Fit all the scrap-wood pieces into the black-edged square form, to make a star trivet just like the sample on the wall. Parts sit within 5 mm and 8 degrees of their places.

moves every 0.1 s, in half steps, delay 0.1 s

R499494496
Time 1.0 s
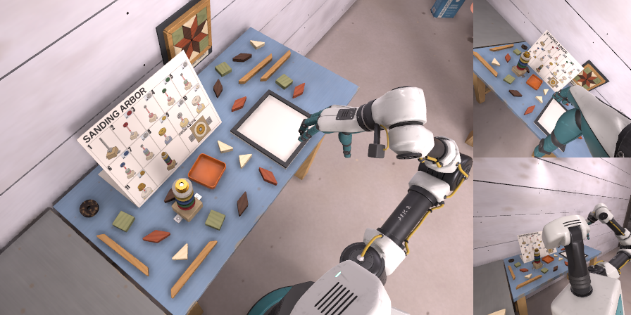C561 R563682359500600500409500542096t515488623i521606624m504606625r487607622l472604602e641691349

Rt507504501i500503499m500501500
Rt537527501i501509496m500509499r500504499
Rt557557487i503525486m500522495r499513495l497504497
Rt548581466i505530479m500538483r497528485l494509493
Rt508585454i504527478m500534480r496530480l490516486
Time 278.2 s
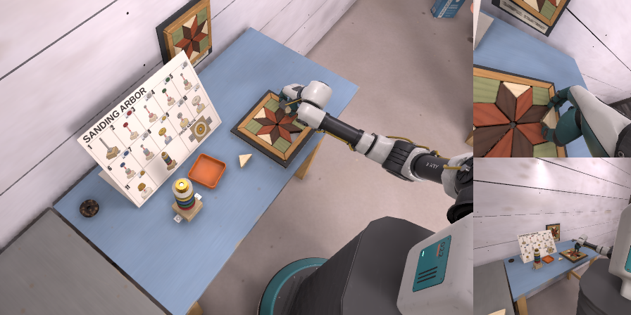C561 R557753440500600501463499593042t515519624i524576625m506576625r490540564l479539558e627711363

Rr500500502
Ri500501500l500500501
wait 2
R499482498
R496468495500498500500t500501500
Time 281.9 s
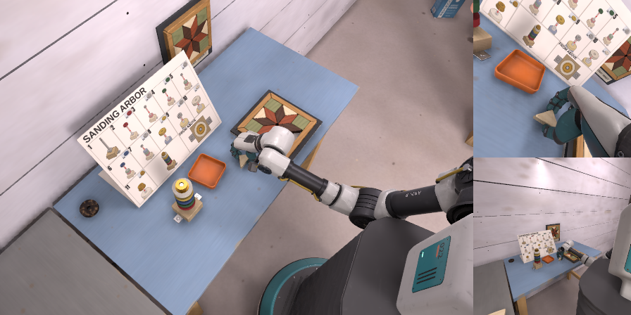C561 R516759391500600501419500559028t515525624i524568625m506568625r490540565l478539559e601720331

Rt500504499i500497499m500497499r500500499l501500499
Rr500500497l500500498
R499496498t500505499r500500497l500500497
Rr500500497
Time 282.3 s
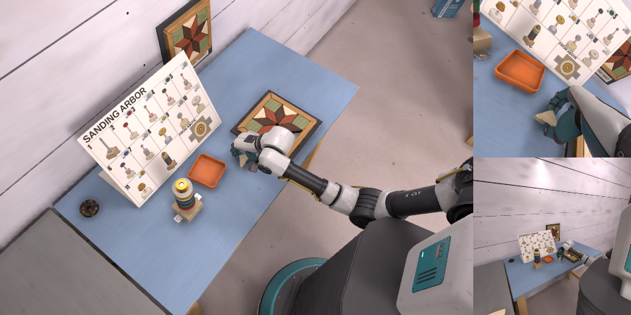C561 R516759391500600501419500559025t515526624i524566625m506566625r490540563l479539557e601720331

Ri499498500r500501498l500501498
Rr500501498
Rr500501498l500501498
R501490497
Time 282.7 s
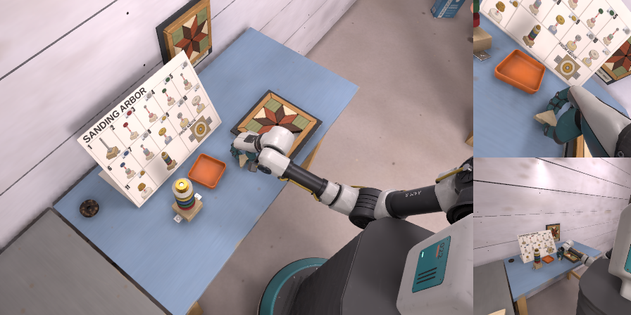C561 R516759391500600501419500559025t515526624i523567625m506566625r490541560l478540554e600720331

R501478497
R504462499
R507448502
R525444511
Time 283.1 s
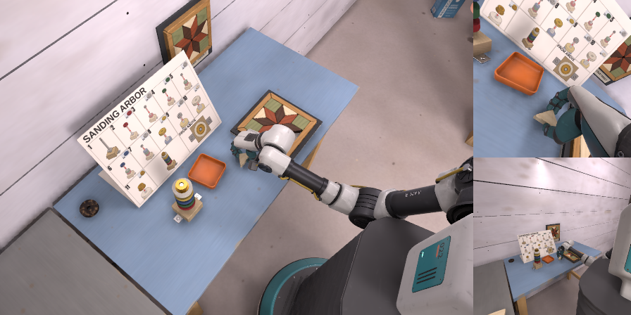C561 R517754391500600501419500559025t515526624i523567625m506566625r490541559l478541553e600720332

R550446524
R575462537
R590478545500502500500
R598490548
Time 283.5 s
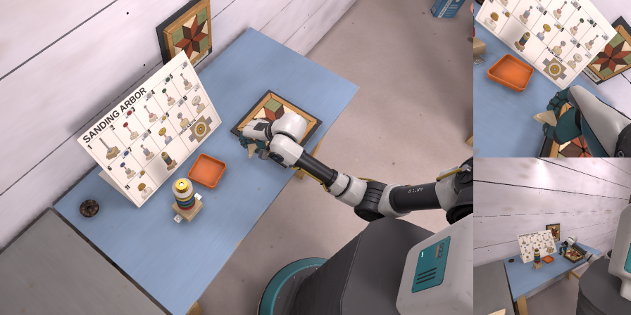C561 R527745397500600501419499559025t515526624i523567625m506566625r490541559l478541553e613721341

R598494548
R593496548
R588500545500502500500
R580504539
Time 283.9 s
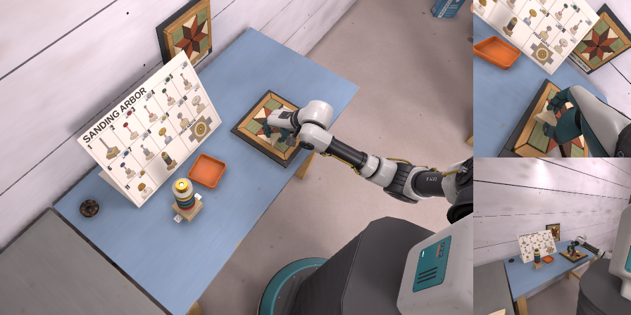C561 R547745407500600501420499560025t515526624i523567625m506566625r490541559l478541553e638715356

R568508535
R550512526
R533514517
R517512507
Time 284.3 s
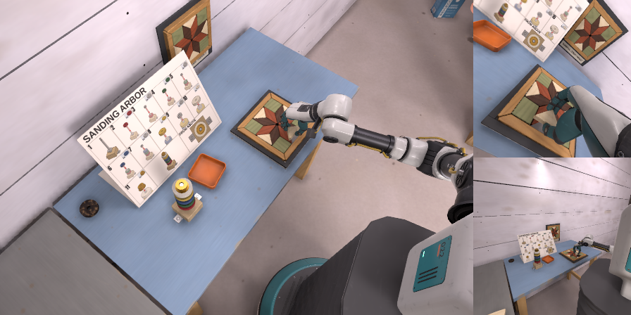C561 R560747413500600501420499560025t515526624i523567625m506566625r490541559l478541553e652705364

R507506502
R500502500
hold
hold
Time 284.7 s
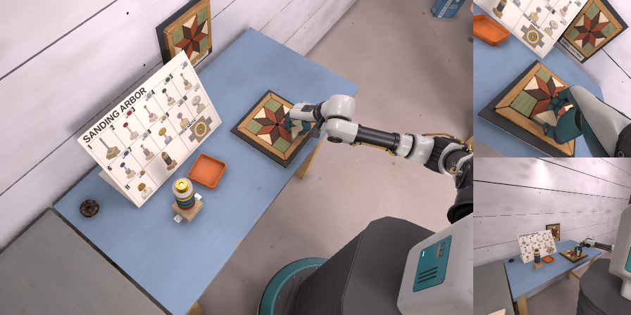C561 R561749414500600501420499560025t515526624i523567625m506566625r490541559l478541553e653704364

hold
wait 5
R497498499
hold
hold
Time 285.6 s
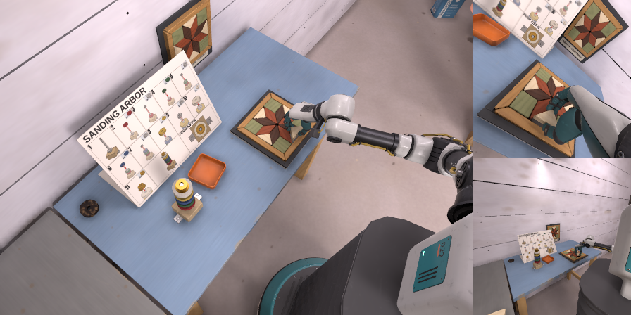C561 R561749414500600501420499561025t515526624i523567625m506566625r490541559l478541553e653705364

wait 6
R502504499
R504508501
R504512499
R501510497
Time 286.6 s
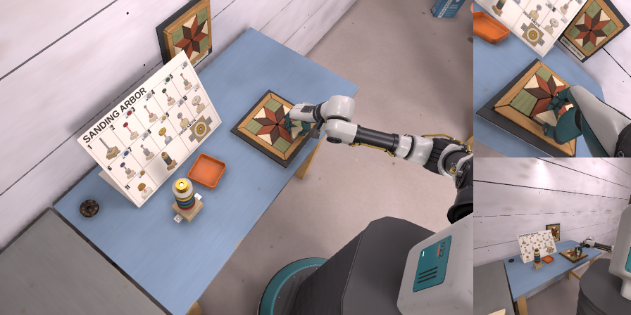C561 R562751414500600501420499561025t515526624i523567625m506566625r490541559l478541553e653705363

R499510498
R497510499t500503500i500498500m500499500
Rt500501500i500499500
Rt500499500i500501500m500501500
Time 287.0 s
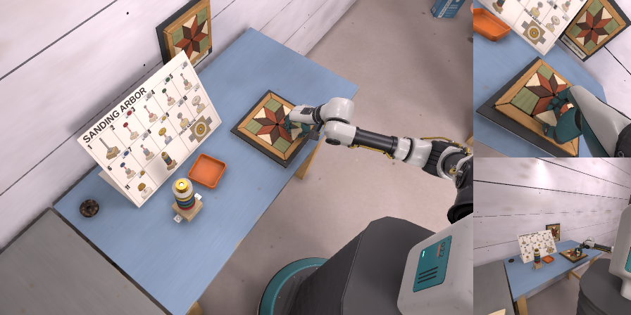C561 R561753414500600501420499561026t515526624i524567625m506567625r490541559l478541553e652706362

Rt500497500i500504500m500503500
Rt500497500i500504500m500504500
Ri500503500m500504500
Ri500502500m500503500r500500502l500500502
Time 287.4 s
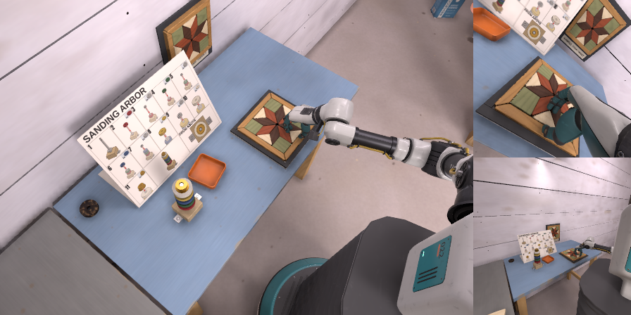C561 R561753414500600501420499561033t515523624i524571625m506570625r490541559l478541553e652706362

Rt500499500
R499498498t500499500i500501500
Rt500499500r500500502l500500502
hold
Rt500499500r500500502l500500502
Rr500500502l500500502
hold
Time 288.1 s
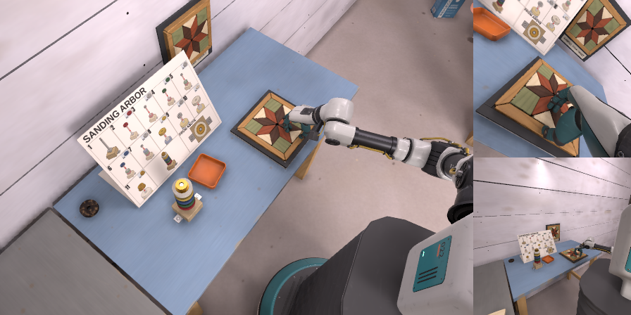C561 R561753414500600501420499561036t515521624i524572625m506572625r490541564l478540558e652706362

R499490498r500500502
R499478498r500499502l501499501
R501462491t500488500i500512500m500512500
R507450481500498500500t500483500i500517500m500517500
R514446464500496500500
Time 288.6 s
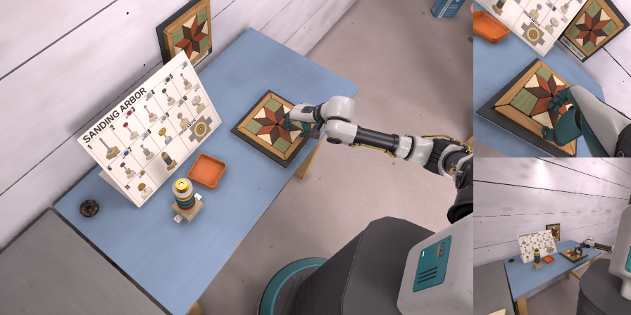C561 R562749414500600501420499561049t515515624i524579626m506579625r490540566l479540559e656702366

R525454441500494500500
R532468418499492498500
R538484402499492498500
R536494404498492501500
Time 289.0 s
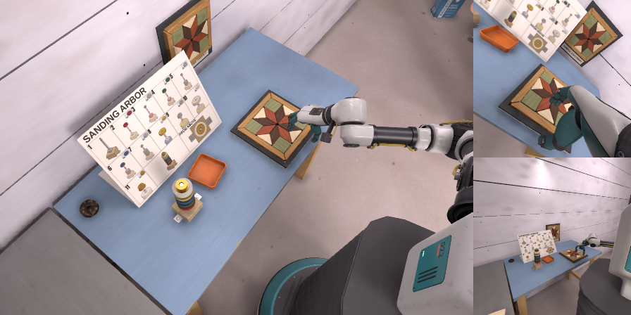C561 R567741401500600502418499557069t515504624i524589625m506589625r490540566l479539559e668690370

R532498416498492501500
R523500436498492501500
R515500455
R508500472499498498500
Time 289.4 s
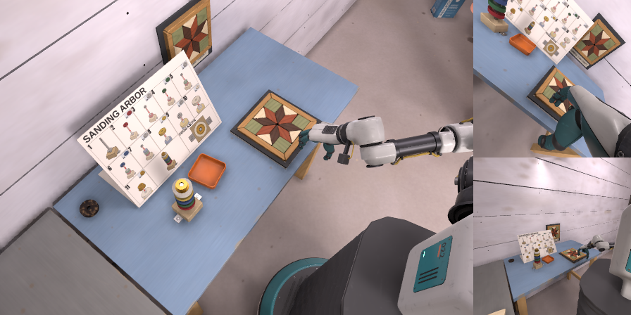C561 R574741386499600501415499553070t515504624i524589625m506589625r490540566l479539559e675682369

hold
R498500494
hold
hold
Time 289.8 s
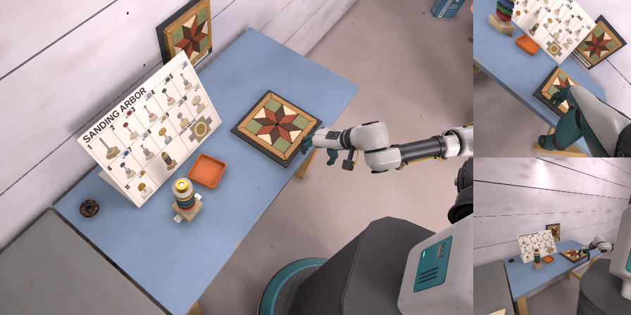C561 R575741384500600501415500553070t515504624i524589625m506589625r490540566l479539559e676684368

hold
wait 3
R495498497
R492500496
hold
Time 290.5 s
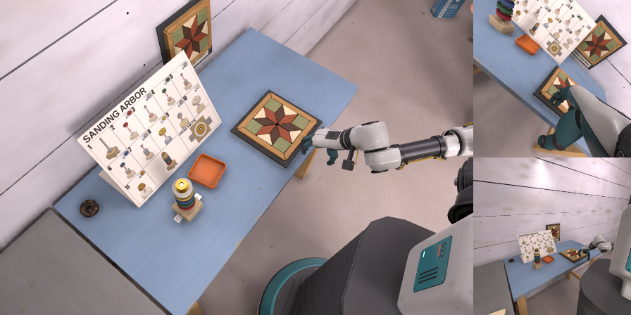C561 R575741384500600501415500552070t515504624i524589625m506589625r490540566l479539559e676685367

hold
hold
hold
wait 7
R497498499500498500500
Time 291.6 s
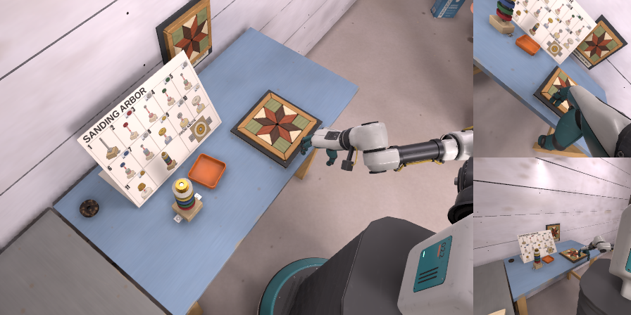C561 R574741383500600501415500553070t515504624i524589625m506589625r490540566l479539559e676687365

hold
hold
R495500497
